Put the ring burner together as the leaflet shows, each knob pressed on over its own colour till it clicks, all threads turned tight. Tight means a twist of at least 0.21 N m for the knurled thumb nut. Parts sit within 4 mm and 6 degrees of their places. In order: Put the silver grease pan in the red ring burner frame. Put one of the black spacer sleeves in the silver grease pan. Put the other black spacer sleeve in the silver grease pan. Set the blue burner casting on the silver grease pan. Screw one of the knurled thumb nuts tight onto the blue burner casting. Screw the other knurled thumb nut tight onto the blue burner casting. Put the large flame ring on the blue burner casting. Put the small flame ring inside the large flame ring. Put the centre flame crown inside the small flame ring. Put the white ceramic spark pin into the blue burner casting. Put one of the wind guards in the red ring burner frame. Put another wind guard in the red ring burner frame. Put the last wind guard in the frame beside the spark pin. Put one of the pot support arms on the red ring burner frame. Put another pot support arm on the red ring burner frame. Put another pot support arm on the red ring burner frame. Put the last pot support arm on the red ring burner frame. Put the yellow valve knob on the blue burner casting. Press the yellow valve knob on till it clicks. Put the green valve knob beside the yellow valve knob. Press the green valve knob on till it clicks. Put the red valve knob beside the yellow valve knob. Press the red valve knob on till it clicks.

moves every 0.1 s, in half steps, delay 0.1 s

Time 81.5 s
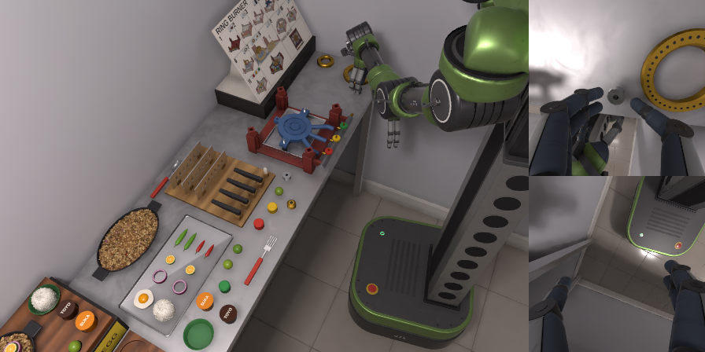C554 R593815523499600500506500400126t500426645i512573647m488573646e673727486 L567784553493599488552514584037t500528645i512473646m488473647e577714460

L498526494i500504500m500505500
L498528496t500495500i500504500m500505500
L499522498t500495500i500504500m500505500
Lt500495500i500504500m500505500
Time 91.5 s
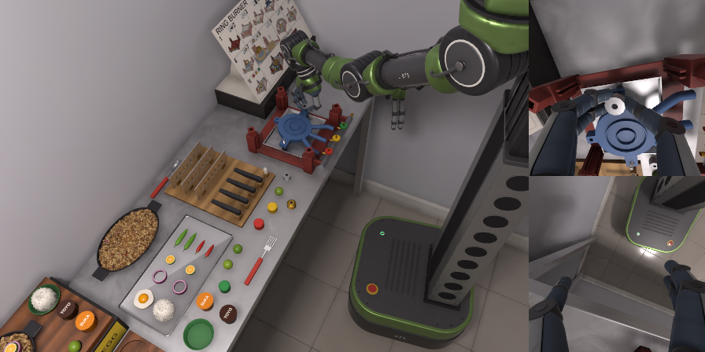C554 R593790522499600500506501400126t500426645i512573647m488573646e673702486 L517772516492599512554515417016t500517645i512486645m488482646e553687453

L492500492498654501500
L491502495499652503500
L492502497499652503500
L491500499499652503500
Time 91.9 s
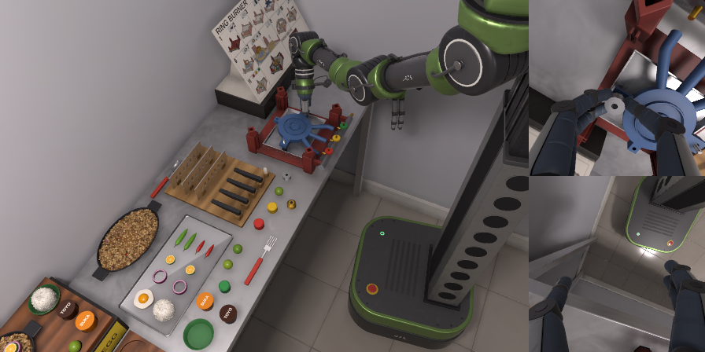C554 R593790522499600500506501400126t500426645i512573647m488573646e673702486 L516772515504599514476515404016t500517645i512486645m488482646e558692450

L491500499500654504500
R500500500 L492500501500654504500
L493500503502654504500
L493500505502654504500
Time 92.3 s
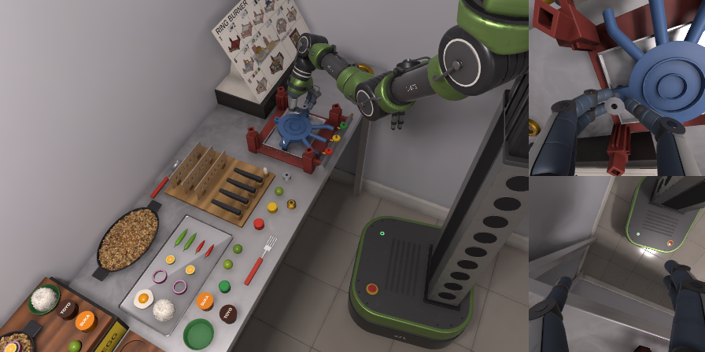C554 R593790522499600500506501400126t500426645i512573647m488573646e673702486 L516772515513599507413515453016t500517645i512486645m488482646e563699444

L496500506502654504500
L499500507502654504500
L499500507502648504500
L500500506503630503500
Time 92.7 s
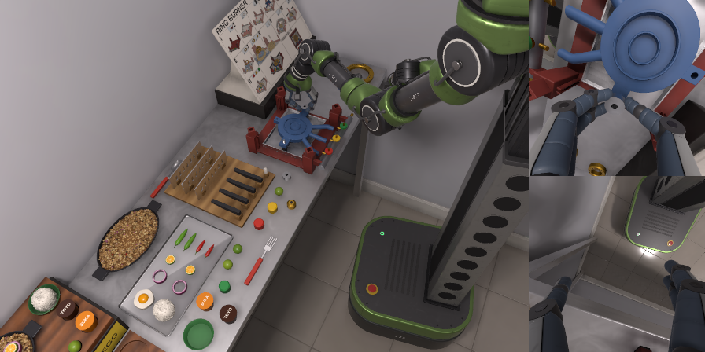C554 R593790523499600500506501400126t500426645i512573647m488573646e673702485 L515772515514599495407515533016t500517645i512486645m488482646e565704437

L500500506503604503500
L502500504503566501500
L501500502503536501500
hold
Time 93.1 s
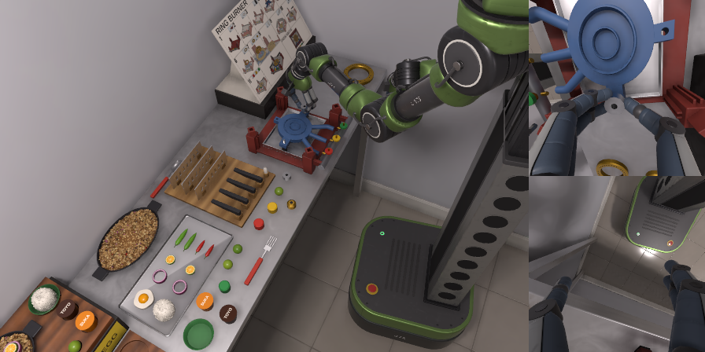C554 R593790523499600500506501400126t500426645i512573647m488573646e673702486 L515772516510599491430514570016t500517644i512485645m488482646e565705434

hold
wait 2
Lt500484494i500509497m500516495
L502500499500496500500t500495498i500503499m500506498
L502496499500472500500t500501500i500499500m500499500
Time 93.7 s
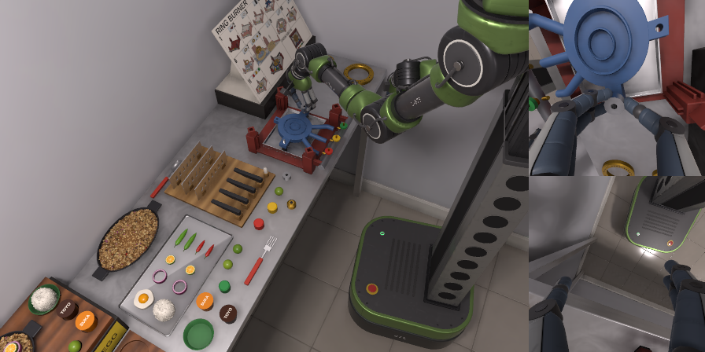C554 R593790523499600500506501400126t500426645i512573647m488573646e673702486 L515772516510599491432513572017t500517644i512485645m488481646e565705434

L503494497500442500500t500502500i500498500m500498500
L503494497500406500500t500503500i500497500m500497500
L502494495500378500500t500504500i500497500m500497500
L501496493498360501500
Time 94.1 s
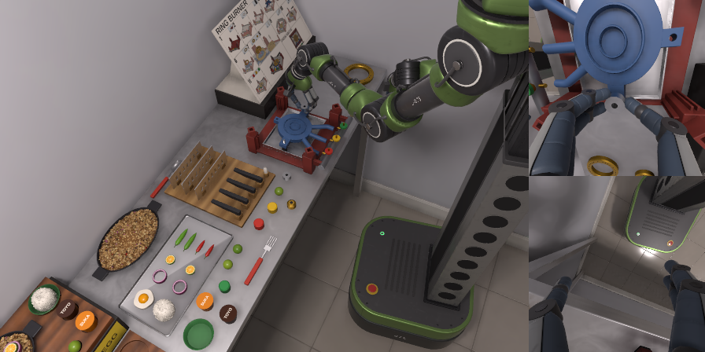C554 R593790523499600500506501400126t500426645i512573647m488573646e673702486 L515772516513599494412514546023t500520645i512482646m488478646e565705436

L501496493499352503500m500499500
L502496495499350503500i500498500
L502496495500348504500
L502496495499348503500t500501500i500498500
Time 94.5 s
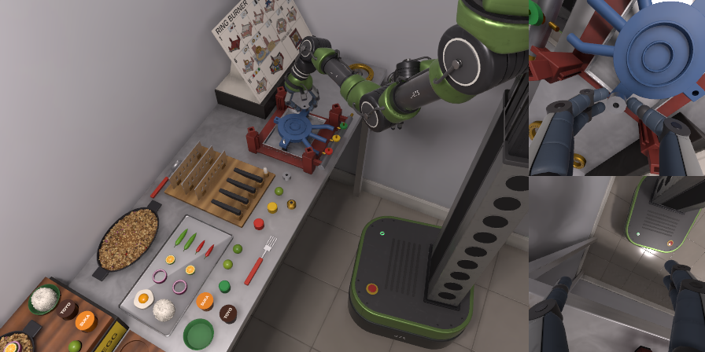C554 R593790523499600500506501400126t500426645i512573647m488573646e673702486 L516772515514599503403515479027t500522645i512480646m488477647e564701441

L503496497499350503500t500502501i500498501
L505496496499350503500i500498501
L505496496496350502500i500498501m500499500
L505496496496348502500t500501500
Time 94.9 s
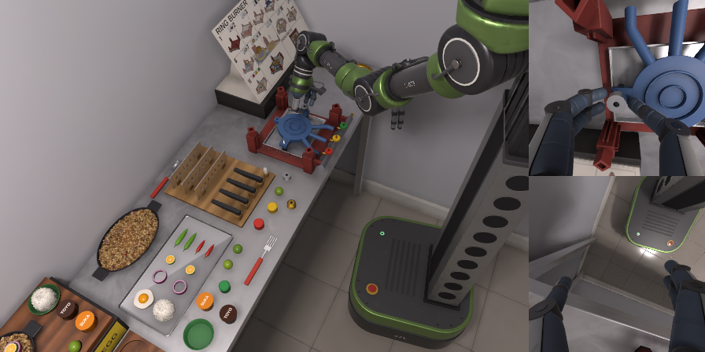C554 R593790523499600500506500400126t500426645i512573647m488573646e673702486 L516772515505599513459514410030t500524646i512478646m488477647e559693450

L505496496498348501500i500499500
L506496498498348501500i500499500
L506496498498350501500
L504496498498350501500
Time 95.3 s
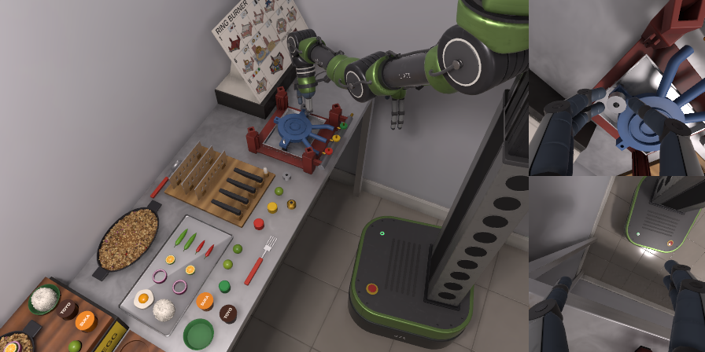C554 R593790523499600500506500400126t500426645i512573647m488573646e673702486 L517771516493599512539514409032t500525645i512476647m488476647e554687453

L504496498500348500500
L503498501500348500500
L503498501500348500500
L503498501500348500500
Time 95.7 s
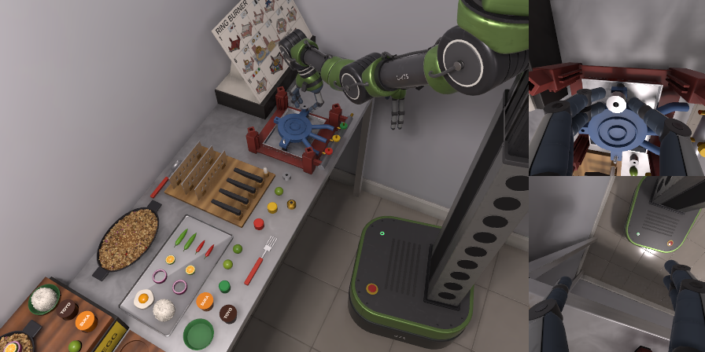C554 R593790523499600500506500400126t500426645i512573647m488573646e673702486 L516771516485599503593515466032t500525645i512476647m488476647e552690450

L503496501502348499500
L500498500503348501500
L500498500503348501500
L500498500503350501500
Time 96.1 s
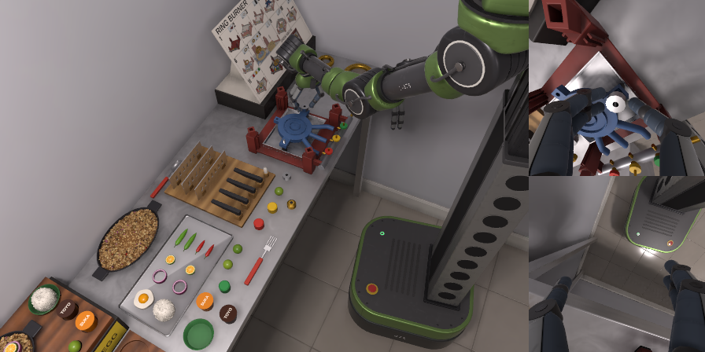C554 R593790523499600500506500400126t500426645i512573647m488573646e673702486 L516771517487599491587516546032t500525645i512476647m488476647e556697442

L500498500503350501500
L499500498503350503500
L499502498505352502500
L499502498505372502500
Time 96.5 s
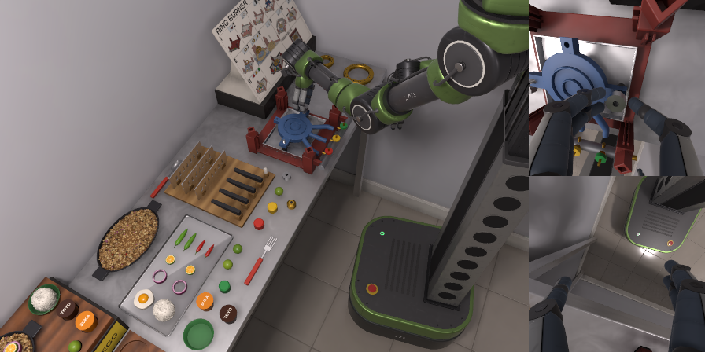C554 R593790523499600500506500400126t500426645i512573647m488573646e673702485 L516771516496599484525517595032t500525645i512476647m488476647e561703436

L500502500505398502500
L500502500503434501500
hold
hold
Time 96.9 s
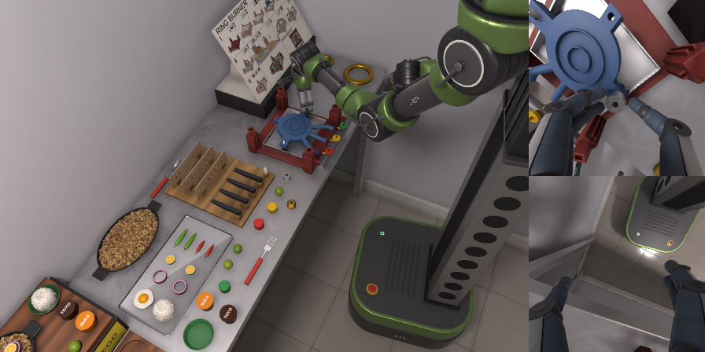C554 R593790523499600500506500400126t500426645i512573647m488573646e673702485 L515772517504599486473515595032t500525645i512476647m488476647e563705435

hold
hold
hold
Lt500496500i500504500m500504500
Lt500495500i500505500m500505500
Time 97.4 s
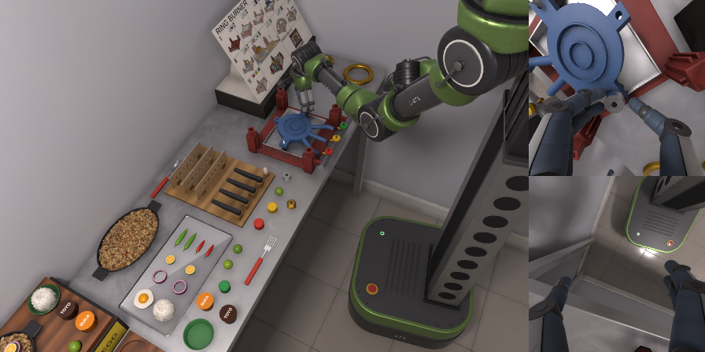C554 R593790523499600500506500400126t500426645i512573647m488573646e673702486 L515772517505599486469515594032t500525645i512476647m488476647e563705435

Lt500495500i500505500m500505500
Lt500495500i500505500m500505500
Lt500495500i500505500m500500499
L501498497501506502500t500495500i500505500m500500499
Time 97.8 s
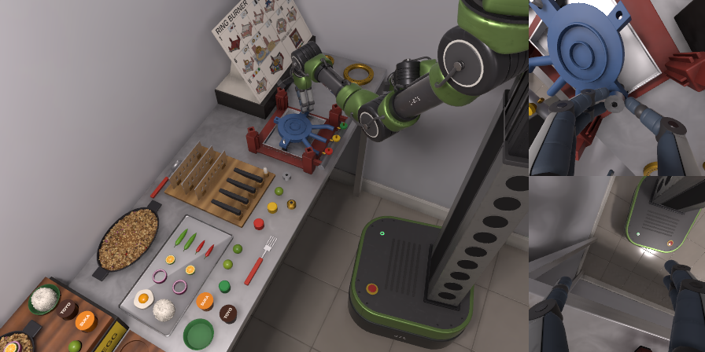C554 R593790523499600500506501400126t500426645i512573647m488573646e673702486 L515772517505599486469515594021t500519646i512482647m488480647e563705435

L503498497501528502500t500496499i500503499m500505499
L504498498500556500500t500488495i500509496m500512497
L506498498500592500500t500484492i500513494m500516495
L507498497500622500500i500512495m500514496
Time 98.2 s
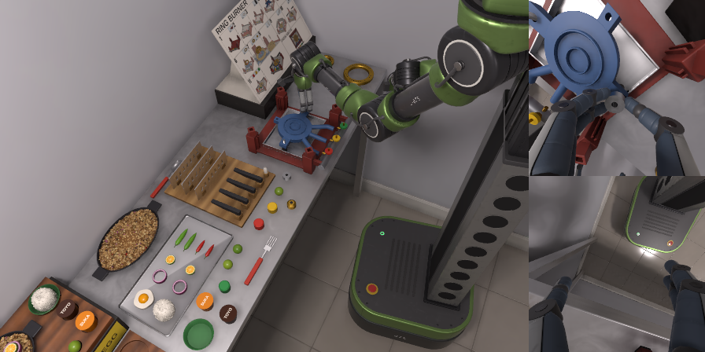C554 R593790523499600500506500400126t500426645i512573647m488573646e673702486 L516772516500599485493515599018t500517645i512484646m488481646e562704435

L507498495502640499500t500482492i500513495m500515495
L508498494502648499500t500480492i500514495m500516495
L508498492501650497500t500478490i500516494m500517494
L506498493501652497500t500477489m500518493
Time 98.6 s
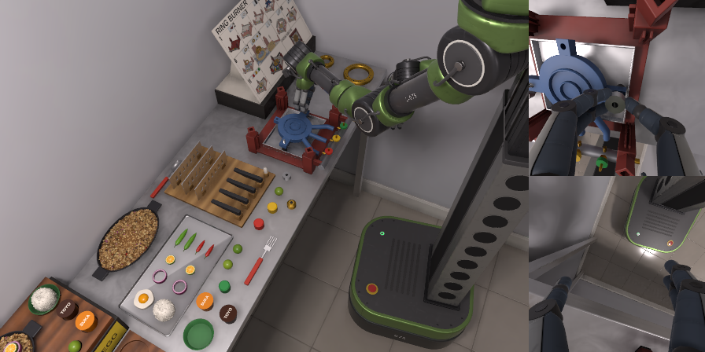C554 R593790523499600500506500400126t500426645i512573647m488573646e673702486 L516772516489599489564516575017t500517645i512485646m488482646e558701438

L505498491501652497500
L504498490501652497500
L503496490499652498500
L502496488497652499500
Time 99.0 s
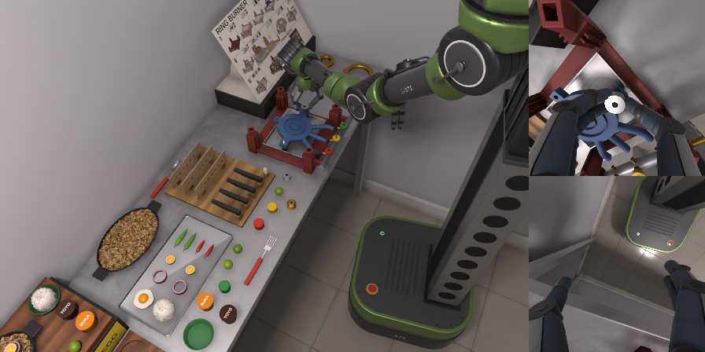C554 R593790523499600500506501400126t500426645i512573647m488573646e673702486 L517772516485599501599515504017t500517645i512485646m488482646e554695444

L500496489497652499500
L498496490497652499500
L496496491497652499500
L496496491498652501500
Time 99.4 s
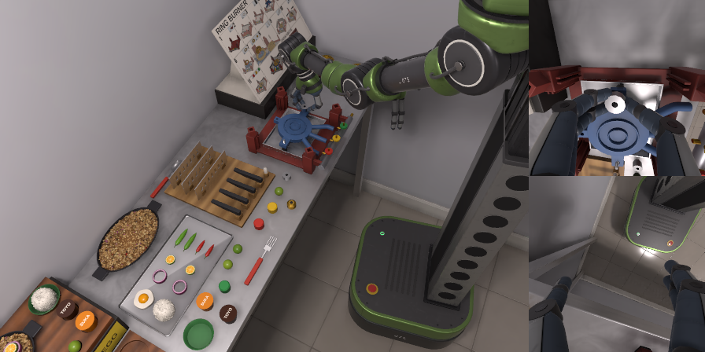C554 R593790523499600500506501400126t500426645i512573647m488573646e673702486 L516772515490599512569515430016t500517645i512485646m488482646e553689450

L494496492498652501500
L493496494499652503500
L493496494499652503500
L492496497499652503500
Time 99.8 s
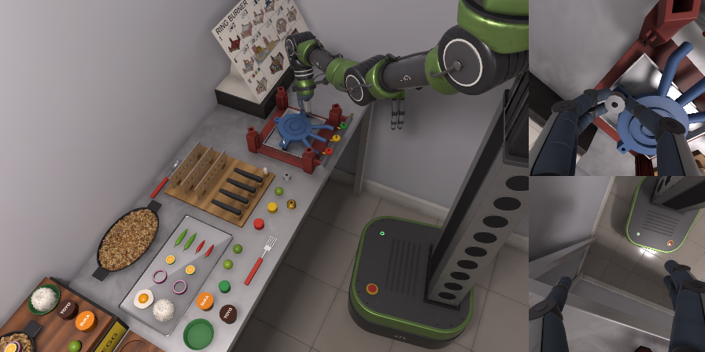C554 R593790523499600500506500400126t500426645i512573647m488573646e673702486 L516772515502599516495516401016t500517644i512485646m488482646e556691451

L493496499499652503500
L494496500499652503500
L494496500500652504500
L496496502500652504500
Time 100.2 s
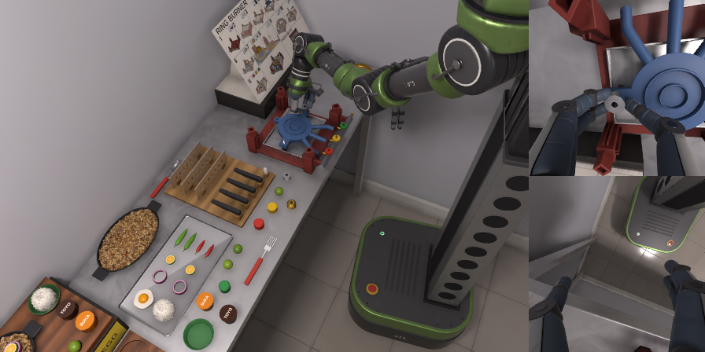C554 R593790523499600500506500400126t500426645i512573647m488573646e673702486 L515772515512599511431516430016t500517644i512484646m488482646e560695448

L497496503500652504500
L499496503502652504500
L500496504501652502500
L502496504501648502500
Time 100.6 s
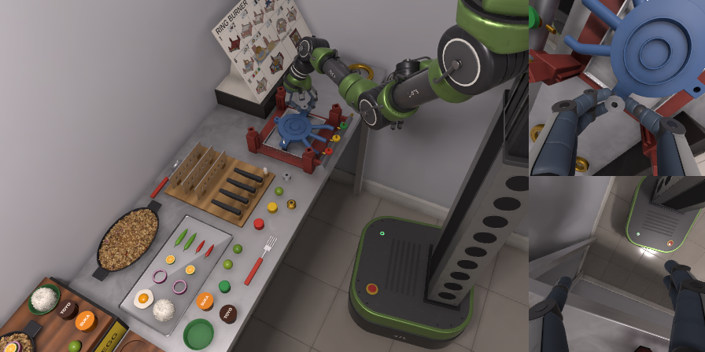C554 R593790523499600500506500400126t500426645i512573647m488573646e673702485 L515772516516599497402516514016t500517644i512485646m488482646e564702439

L502496504502628504500
L501496502503602503500
L500496500503566503500t500478490i500517493
L500496500
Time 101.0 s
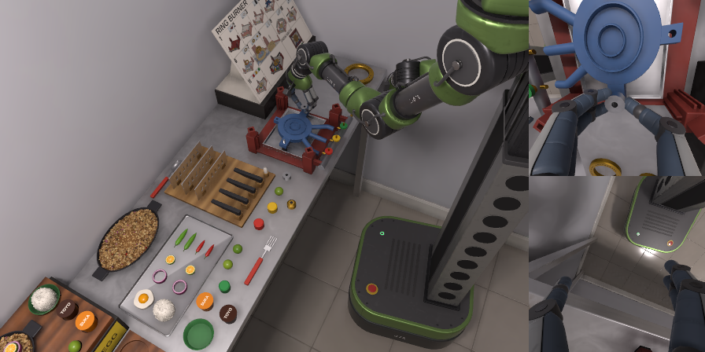C554 R593790523499600500506500400126t500426645i512573647m488573646e673702485 L515772516511599489428515568016t500517644i512484646m488482646e564705436

hold
hold
hold
hold
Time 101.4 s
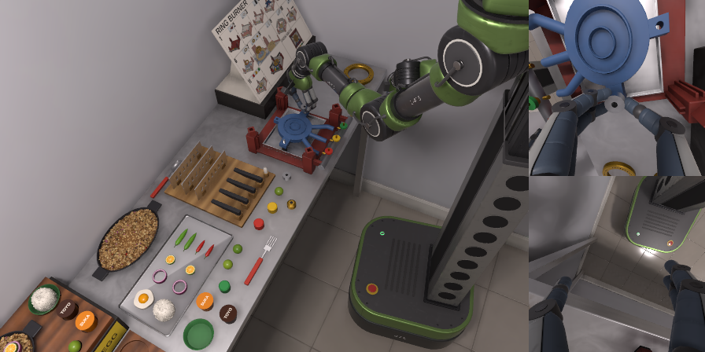C554 R593790523499600500506501400126t500426645i512573647m488573646e673702486 L515772516510599489432515572016t500517644i512484646m488482646e564705435

L501496497500500500500t500484493i500513495m500514495
L501494497500496500500t500494498i500505499m500505499
L499492498500472500500t500501500i500499500m500499500
L498490496500442500500t500502500i500498500m500498500
L500492494500406500500t500503500i500497500m500498500
L501494491500378500500t500504500i500496500m500497500
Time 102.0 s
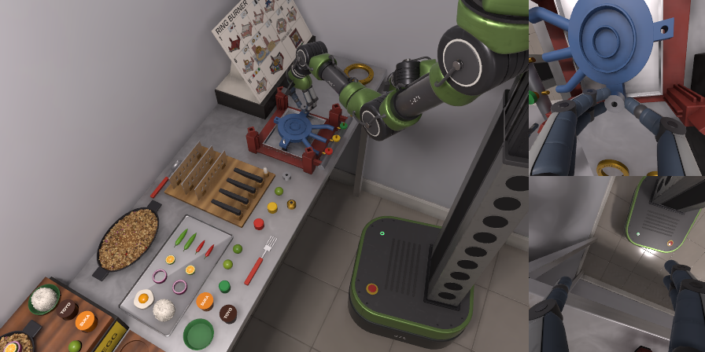C554 R593790523499600500506500400126t500426645i512573647m488573646e673702486 L515772516511599490425515564021t500518645i512482647m488479647e564705436

L501498491500360500500t500506500i500494499
L499498492498352501500t500506500
L499498492498348501500t500503501i500497500
L500496494499348503500
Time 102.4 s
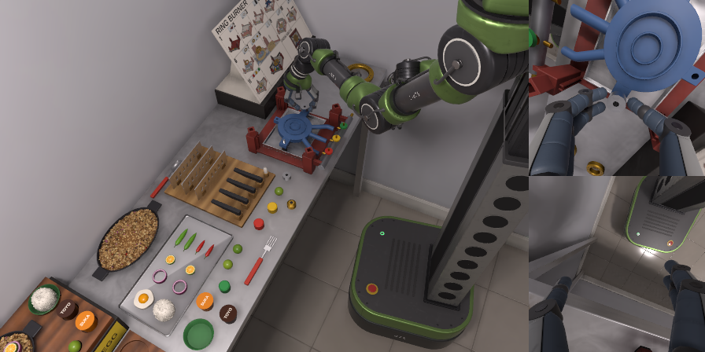C554 R593790523499600500506501400126t500426645i512573647m488573646e673702486 L515771515516599501402516490031t500525645i512477646m488477647e563701442

L501498493499348503500
L503498492499348503500
L503498492498348501500
L503496492498348501500
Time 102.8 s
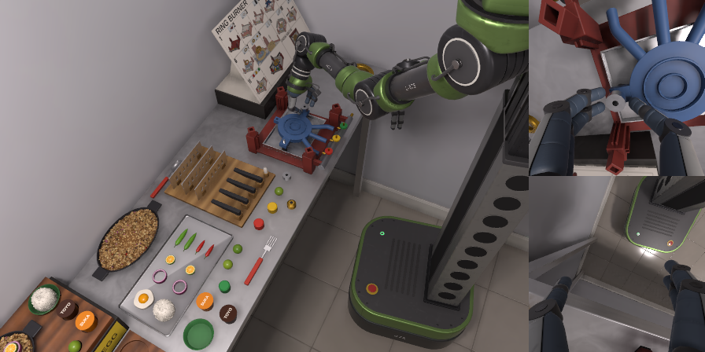C554 R593790523499600500506500400126t500426645i512573647m488573646e673702486 L516771515510599513441516421032t500525646i512476647m488476647e559695448

L504496494497350499500
L507496495497350499500
L507498495497350499500
L507496495497348499500
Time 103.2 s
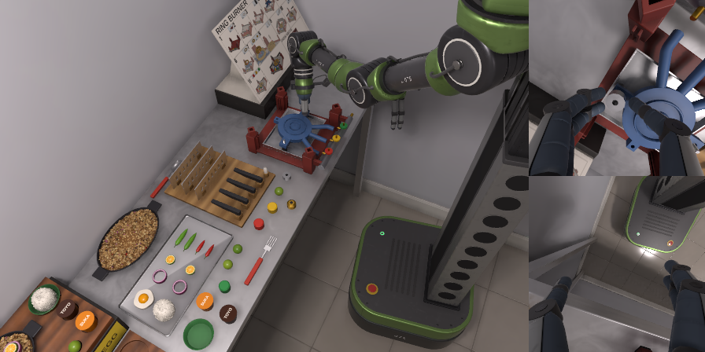C554 R593790523499600500506500400126t500426645i512573647m488573646e673702486 L516771515499599516509516402032t500525646i512476647m488476647e556691451

L506498498499348498500
L506498500499348498500
L504498500499348498500
L504498500499348498500
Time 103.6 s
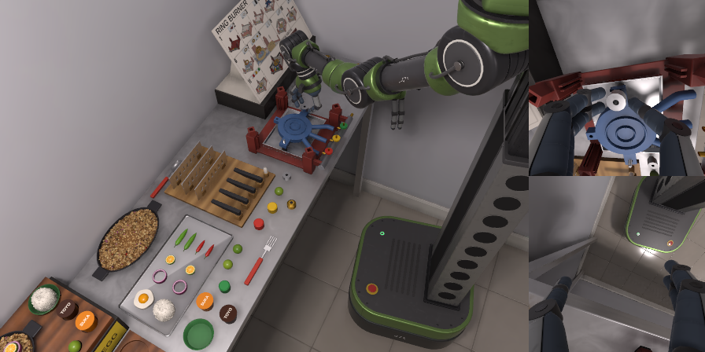C554 R593790523499600500506500400126t500426645i512573647m488573646e673702486 L516771515488599510578516440032t500525646i512476647m488476647e553691449

L504496500501348497500
L504498500501348497500
L503498501501348497500
L501498502501348497500
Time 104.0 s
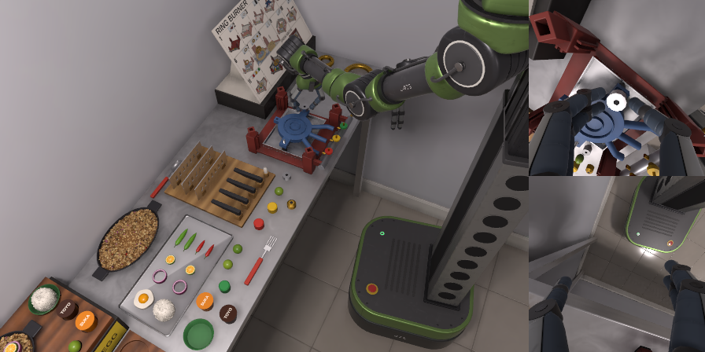C554 R593790523499600500506500400126t500426645i512573647m488573646e673702486 L516771516484599498597516517032t500525646i512476647m488476647e555696443

L501498502502348499500
L499498503504348498500
L498500501504350498500
L498500501504354498500
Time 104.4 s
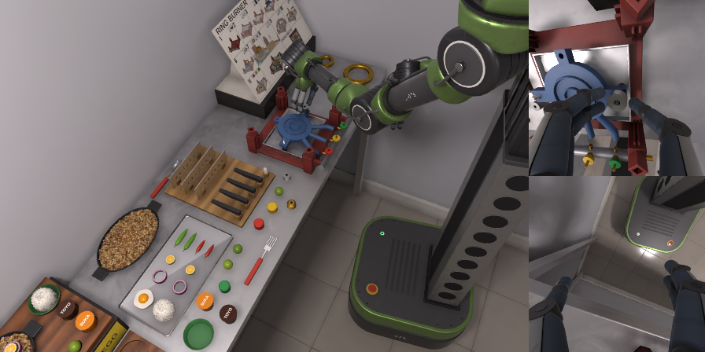C554 R593790523499600500506500400126t500426645i512573647m488573646e673702485 L516771516493599486544516589032t500525646i512476647m488476647e560703436

L498502501503372501500
L500502500503398501500
L501502502503434501500
hold
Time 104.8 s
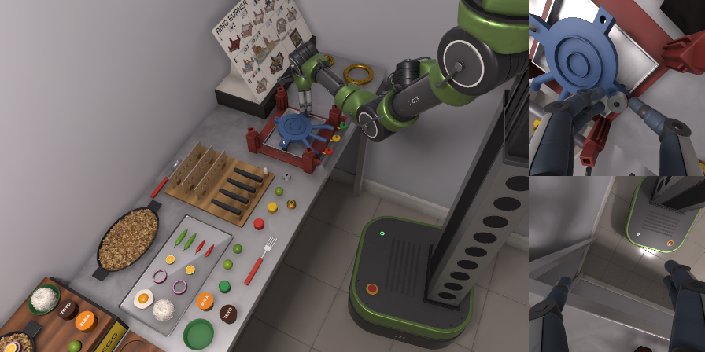C554 R593790523499600500506500400126t500426645i512573647m488573646e673702485 L515772516502599485484515597032t500525646i512476647m488476647e563705434

hold
hold
hold
hold
